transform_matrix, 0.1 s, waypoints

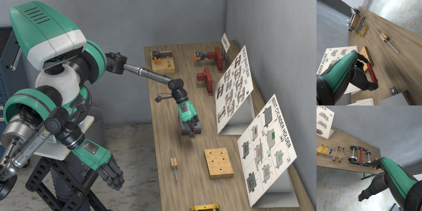R 407 -436 487, 0 0 -100, 100 0 0, 96, tips 15 -12 123, 21 106 124, 4 106 125, -13 107 122, -28 104 102. L 446 339 92, 32 14 -94, -42 91 -1, 48, tips 16 -4 125, 15 -89 126, 7 -45 62, -10 -43 55, -22 -42 50. Base. Camera 937 -1314 1425, -30 77 -57, 94 34 -4
right matrix: -0.001 1.000 -0.003 0.407 1.000 0.001 0.003 -0.436 0.003 -0.003 -1.000 0.487; gripper: 0.096; thumb: 0.015 -0.012 0.123; index: 0.021 0.106 0.124; middle: 0.004 0.106 0.125; ring: -0.013 0.107 0.122; little: -0.028 0.104 0.102
left matrix: -0.848 -0.419 0.324 0.446 -0.396 0.908 0.138 0.339 -0.352 -0.012 -0.936 0.092; gripper: 0.048; thumb: 0.016 -0.004 0.125; index: 0.015 -0.089 0.126; middle: 0.007 -0.045 0.062; ring: -0.010 -0.043 0.055; little: -0.022 -0.042 0.050
base: 0.000 0.000 0.000

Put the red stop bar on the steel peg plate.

right matrix: 0.000 1.000 -0.001 0.407 1.000 0.000 0.000 -0.437 0.000 -0.001 -1.000 0.486
left matrix: -0.857 -0.414 0.308 0.422 -0.391 0.910 0.135 0.360 -0.337 -0.005 -0.942 0.091; gripper: 0.033; thumb: 0.016 -0.026 0.124; index: 0.017 -0.068 0.125; middle: 0.007 -0.045 0.063; ring: -0.010 -0.042 0.056
